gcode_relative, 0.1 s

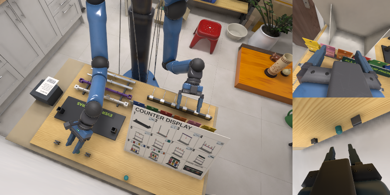R 805 -142 942, 72 -36 -60, 49 87 7, 44. L 516 380 1017, 86 0 -50, 0 -100 0, 94. Base. Camera 909 195 1763, -48 -4 -88, -19 98 5

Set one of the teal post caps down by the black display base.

T1 G91 G1 X0.5 Y2.2 Z-4.8 A-1.2 B-0.2 C1.9 S43.9
